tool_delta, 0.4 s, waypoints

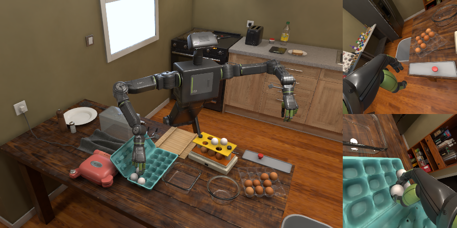R -171 1081 1175, -14 99 -2, 18 0 -98, 31, tips 15 23 124, 24 68 126, 6 71 125, -9 40 58, -21 40 53. L 681 857 1379, 0 100 0, -5 0 100, 34, tips 15 -22 124, 24 -71 125, 6 -71 125, -10 -40 66, -21 -39 60. Base. Camera 1910, 0 52 86, 100 -1 0

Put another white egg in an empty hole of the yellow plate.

R525499445499501500486t501517496i499491498m500492498r499501499l500501499 L499500500500500501501t500501500i500500500m499500501r500500499l500500498 B500500500
